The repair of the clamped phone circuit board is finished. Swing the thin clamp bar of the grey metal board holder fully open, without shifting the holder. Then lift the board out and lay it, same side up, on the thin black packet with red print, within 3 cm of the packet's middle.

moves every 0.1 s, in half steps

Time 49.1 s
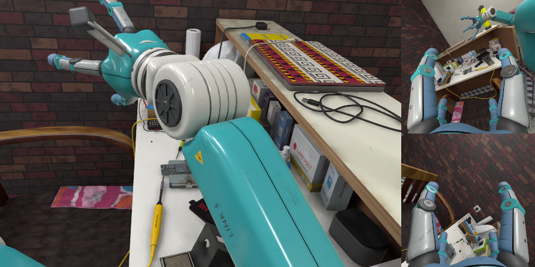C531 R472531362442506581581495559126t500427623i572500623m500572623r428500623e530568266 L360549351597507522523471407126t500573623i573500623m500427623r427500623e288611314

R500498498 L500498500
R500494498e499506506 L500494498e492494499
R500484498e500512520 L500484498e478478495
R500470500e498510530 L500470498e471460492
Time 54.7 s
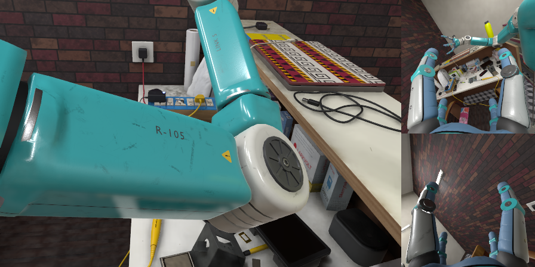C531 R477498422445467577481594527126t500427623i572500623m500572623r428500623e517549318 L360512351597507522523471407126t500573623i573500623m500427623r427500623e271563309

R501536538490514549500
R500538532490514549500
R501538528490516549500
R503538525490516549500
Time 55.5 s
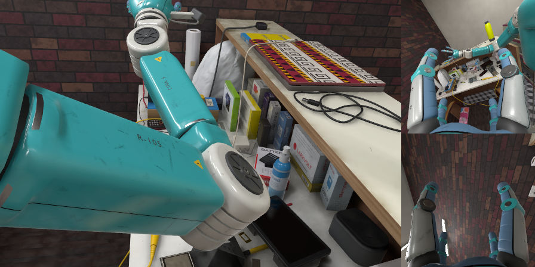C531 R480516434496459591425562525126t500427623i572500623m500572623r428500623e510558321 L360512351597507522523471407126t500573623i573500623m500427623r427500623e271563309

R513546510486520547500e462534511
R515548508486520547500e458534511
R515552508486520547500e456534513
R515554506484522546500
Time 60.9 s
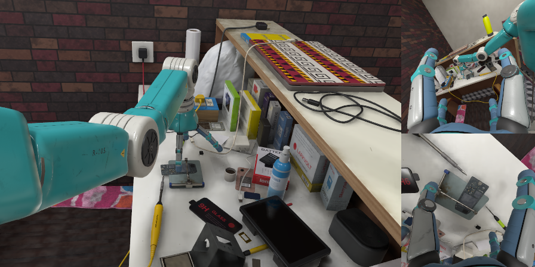C531 R498614426505600501509498600126t500427623i596500609m500572623r404500609e476565356 L360529352597507522523470407126t500573623i573500623m500427623r427500623e264575309

Rt500502500m500499500
R498500498t500510500m500490500
R498502498t500512500m500488500
R498502498t500511500m500489500
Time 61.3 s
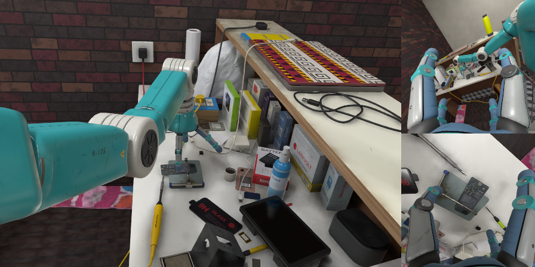C531 R498614426505600501509498600111t500438623i596500609m500562624r404500609e476565356 L360529352597507522523470407126t500573623i573500623m500427623r427500623e264575308

R498502498t500508499m500490499
R498504498t500506500m500489500
R498504498t500505500m500489500
R498502498t500505500m500488500
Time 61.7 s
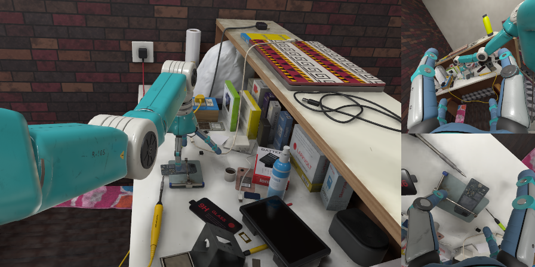C531 R497615426505600501509499600092t500445623i596500609m500550623r404500609e476566355 L360529352597507522523470407126t500573623i573500623m500427623r427500623e264575308

R498502498t500507500m500489500
R498502498t500508500m500496500
R498502498t500508500m500495500
R498502498502498500500t500508500
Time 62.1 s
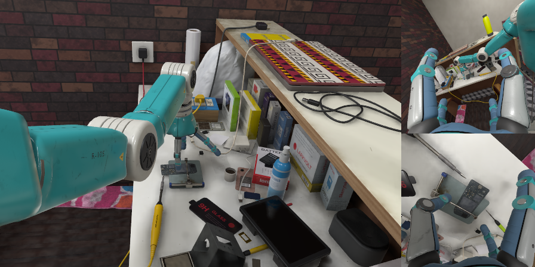C531 R497617426505600501509498600075t500454623i596500609m500543623r404500609e475566355 L360529352597507522523470407126t500573623i573500623m500427623r427500623e264575308

R499502496t500497500m500496499
R499504496t500508499i499500501m500482497r501500501
Rt500501500i501500500m500499500r499500500
R500500498t500513498i499500501m500487497r501500501
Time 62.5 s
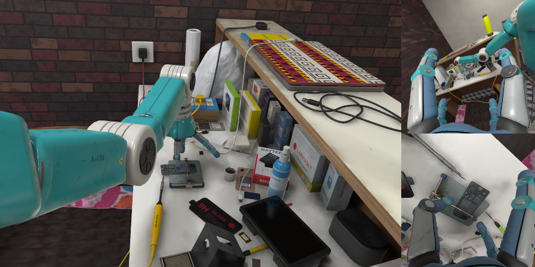C531 R496618426505600502508498600061t500459623i596500608m500534622r404500608e475568354 L360529352597507522523470407126t500573623i573500623m500427623r427500623e264575308

R500500498t500501500i501500500m500508501r499500500
hold
Rt500496501
hold
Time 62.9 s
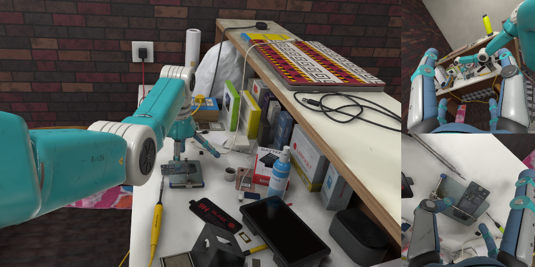C531 R496618425505600502508498600066t500460623i597500608m500540623r403500608e475568354 L360529352597507522523470407126t500573623i573500623m500427623r427500623e264575308

hold
hold
R502498500
R506500503498500500500
R507502505
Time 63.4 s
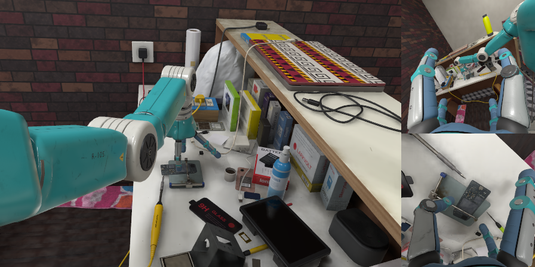C531 R497618426505600501509499600067t500459623i596500608m500540623r404500608e475567355 L360529352597507522523470407126t500573623i573500623m500427623r427500623e264575308

R505504507
R505504505
R507504505500498500500
R506504503
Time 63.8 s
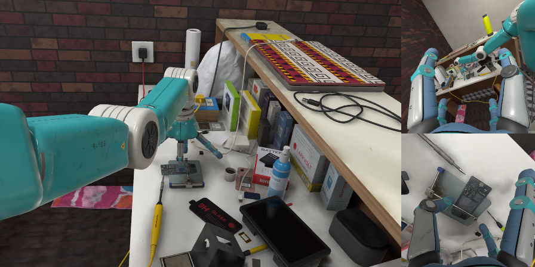C531 R498620428505600501508499600067t500459623i596500608m500540623r404500608e476562357 L360529352597507522523470407126t500573623i573500623m500427623r427500623e264575308

R502506500
R500506500
R500504500
R500504498
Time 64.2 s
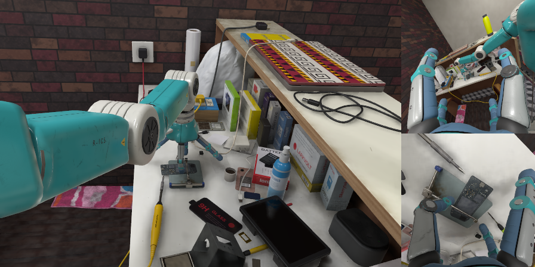C531 R499622428505600501508499600067t500459623i596500608m500540623r404500608e476561358 L360529352597507522523470407126t500573623i573500623m500427623r427500623e264575308

R500502498
R500502498
R500502498
R500500498
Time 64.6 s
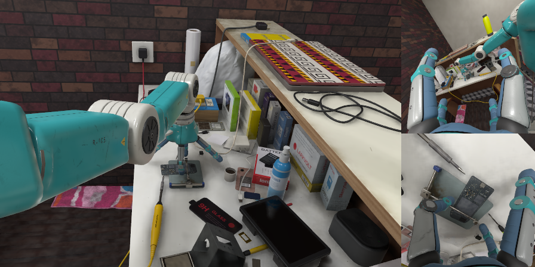C531 R499623428505600501508499600067t500459623i596500608m500540623r404500608e476561358 L360529352597507522523470407126t500573623i573500623m500427623r427500623e264575308

R500500498
R500500498
R500500500
R500500500
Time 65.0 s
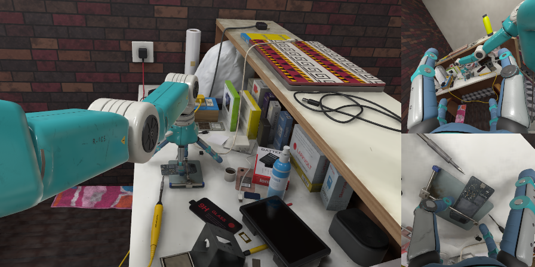C531 R499624428505600501508499600067t500459623i596500608m500540623r404500608e476560358 L360529352597507522523470407126t500573623i573500623m500427623r427500623e264575308

R500500498
R500502498
hold
R500500498
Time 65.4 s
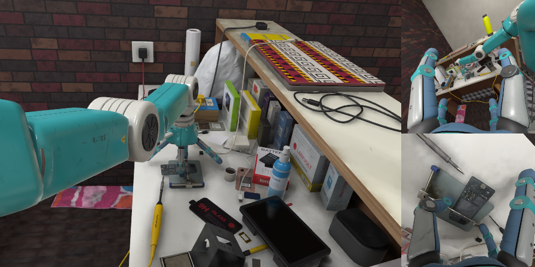C531 R499624428505600501508499600067t500459623i596500608m500540623r404500608e476560358 L360529352597507522523470407126t500573623i573500623m500427623r427500623e264575308

R500500498
R500502498
R500498498
hold
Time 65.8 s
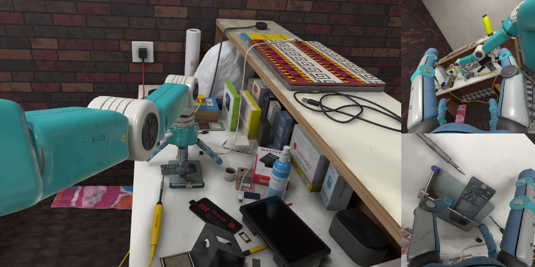C531 R499625428505600501508499600067t500460623i596500608m500540623r404500608e476559359 L360529352597507522523470407126t500573623i573500623m500427623r427500623e264575308

hold
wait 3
R498500498
R498504498502500500500
R498506498504500500500
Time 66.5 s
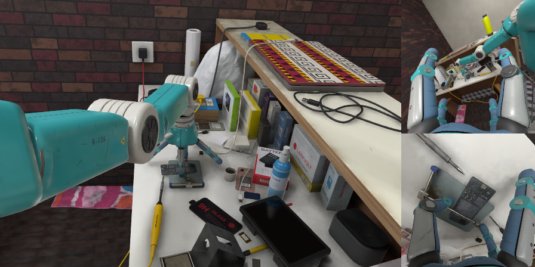C531 R499625428505600501508498600067t500460623i596500608m500540623r404500608e476560358 L360529351597507522523470407126t500573623i573500623m500427623r427500623e264575308

R498510498
R498514500504500500500
R500516500
hold
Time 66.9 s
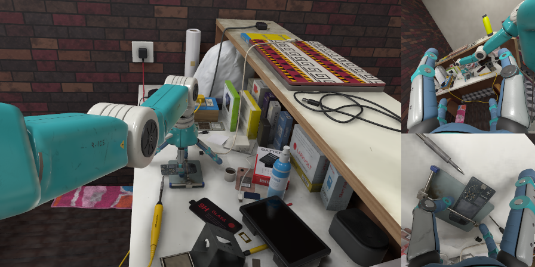C531 R499625428505600503507497600067t500459622i596500608m500540623r404500608e476562357 L360529351597507522523471407126t500573623i573500623m500427623r427500623e264575308

hold
hold
R498520500
R498524500
R498528500
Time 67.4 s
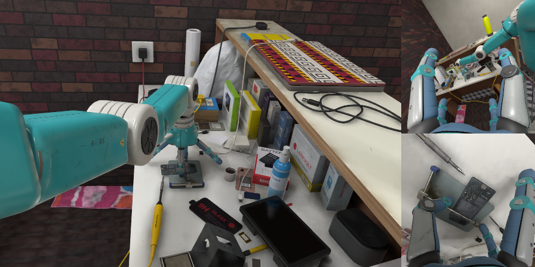C531 R499625428505600502507497600067t500460622i596500608m500540623r404500608e476561358 L360529351597507522523471407126t500573623i573500623m500427623r427500623e264575308

R498532500t500499502
hold
hold
hold
